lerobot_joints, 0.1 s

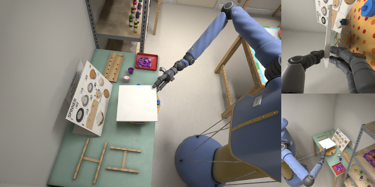R joints 91 60 -134 121 30 9 -112, 685 -88 172, 41 91 -8, -3 -7 -100, 8, tips 0 -19 176, 15 12 175, -15 12 174. Torso joints 690. Base. Camera 599 550 1114, 14 -50 -85, -93 -37 6
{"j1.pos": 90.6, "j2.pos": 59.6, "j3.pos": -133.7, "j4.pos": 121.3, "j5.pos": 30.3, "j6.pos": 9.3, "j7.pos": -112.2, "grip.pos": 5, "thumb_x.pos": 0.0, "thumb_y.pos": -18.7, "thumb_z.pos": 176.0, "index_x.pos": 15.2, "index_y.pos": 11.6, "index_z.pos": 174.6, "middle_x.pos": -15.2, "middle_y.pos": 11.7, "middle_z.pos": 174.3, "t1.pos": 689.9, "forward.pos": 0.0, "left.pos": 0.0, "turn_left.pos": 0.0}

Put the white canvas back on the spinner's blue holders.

{"j1.pos": 82.9, "j2.pos": 64.7, "j3.pos": -125.1, "j4.pos": 116.9, "j5.pos": 27.3, "j6.pos": 18.9, "j7.pos": -113.5, "grip.pos": 0, "thumb_x.pos": 0.0, "thumb_y.pos": 15.9, "thumb_z.pos": 154.3, "index_x.pos": 15.2, "index_y.pos": 0.7, "index_z.pos": 171.9, "middle_x.pos": -15.2, "middle_y.pos": 1.1, "middle_z.pos": 171.9, "t1.pos": 691.3, "forward.pos": 0.1, "left.pos": 0.0, "turn_left.pos": 0.0}
